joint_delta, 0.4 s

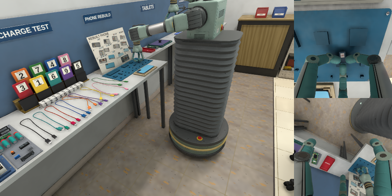R joints 107 54 -81 124 -115 129 117, 377 -247 1083, 0 0 -100, 0 100 0, 142, tips 0 -82 147, 71 41 147, -71 41 147. L joints 79 17 -93 73 -128 96 -33, 569 81 813, 0 0 -100, 48 -88 0, 13, tips 0 16 132, 12 -8 132, -11 -6 131. Torso joints 350. Base. Camera -293 1200 1310, 49 -68 -54, -84 -54 -8

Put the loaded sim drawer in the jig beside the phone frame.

Rt500500500i500500500m500500500 L515503501509506514503496t500498499i498502499m501500499
